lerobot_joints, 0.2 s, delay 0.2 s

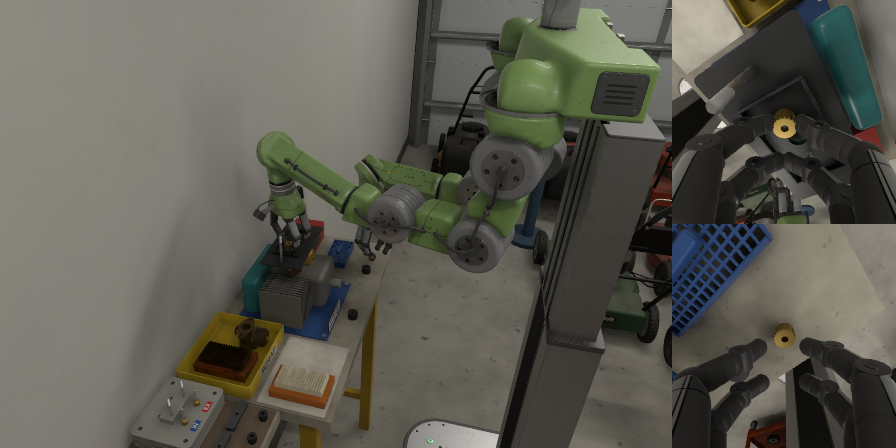R joints 12 -35 71 56 140 125 -106, 384 -243 902, -12 10 -99, -64 -77 0, 28, tips 19 -22 147, 18 22 147, -18 22 147, -18 -22 147. L joints -17 10 68 32 131 145 -70, 543 22 1075, -8 -13 -99, 85 -53 0, 13, tips 19 14 146, 18 -14 146, -18 -5 143, -18 5 143. Torso joints 838. Base. Camera 156 1040 1771, 23 -83 -51, -96 -27 0
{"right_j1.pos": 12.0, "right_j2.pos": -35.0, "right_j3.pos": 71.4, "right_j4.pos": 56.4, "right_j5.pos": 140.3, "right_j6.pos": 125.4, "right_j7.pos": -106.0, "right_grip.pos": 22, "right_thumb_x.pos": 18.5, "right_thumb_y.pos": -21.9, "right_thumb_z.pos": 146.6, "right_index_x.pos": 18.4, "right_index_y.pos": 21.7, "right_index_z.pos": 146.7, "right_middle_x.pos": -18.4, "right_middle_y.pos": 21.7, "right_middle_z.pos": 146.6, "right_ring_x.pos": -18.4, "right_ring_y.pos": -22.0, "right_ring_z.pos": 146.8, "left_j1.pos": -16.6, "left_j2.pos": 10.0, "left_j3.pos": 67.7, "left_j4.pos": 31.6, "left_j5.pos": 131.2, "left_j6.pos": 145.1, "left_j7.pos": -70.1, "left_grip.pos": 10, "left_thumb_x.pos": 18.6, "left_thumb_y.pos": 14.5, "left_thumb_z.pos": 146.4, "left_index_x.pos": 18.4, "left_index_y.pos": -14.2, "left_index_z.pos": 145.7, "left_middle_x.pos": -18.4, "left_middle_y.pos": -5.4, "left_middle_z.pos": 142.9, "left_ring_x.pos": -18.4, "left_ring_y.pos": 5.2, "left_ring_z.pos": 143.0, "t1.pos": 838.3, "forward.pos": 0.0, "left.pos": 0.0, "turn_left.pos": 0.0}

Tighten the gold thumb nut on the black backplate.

{"right_j1.pos": 12.1, "right_j2.pos": -35.2, "right_j3.pos": 71.4, "right_j4.pos": 56.6, "right_j5.pos": 140.4, "right_j6.pos": 125.4, "right_j7.pos": -106.0, "right_grip.pos": 22, "right_thumb_x.pos": 18.5, "right_thumb_y.pos": -21.8, "right_thumb_z.pos": 146.6, "right_index_x.pos": 18.4, "right_index_y.pos": 22.0, "right_index_z.pos": 147.0, "right_middle_x.pos": -18.4, "right_middle_y.pos": 22.1, "right_middle_z.pos": 146.7, "right_ring_x.pos": -18.4, "right_ring_y.pos": -21.7, "right_ring_z.pos": 147.0, "left_j1.pos": -17.3, "left_j2.pos": 12.1, "left_j3.pos": 73.6, "left_j4.pos": 19.1, "left_j5.pos": 129.4, "left_j6.pos": 144.2, "left_j7.pos": -101.4, "left_grip.pos": 7, "left_thumb_x.pos": 18.8, "left_thumb_y.pos": 15.5, "left_thumb_z.pos": 146.4, "left_index_x.pos": 18.4, "left_index_y.pos": -15.4, "left_index_z.pos": 145.8, "left_middle_x.pos": -18.4, "left_middle_y.pos": -6.5, "left_middle_z.pos": 143.0, "left_ring_x.pos": -18.4, "left_ring_y.pos": 6.3, "left_ring_z.pos": 143.2, "t1.pos": 838.3, "forward.pos": 0.0, "left.pos": -0.2, "turn_left.pos": 0.0}
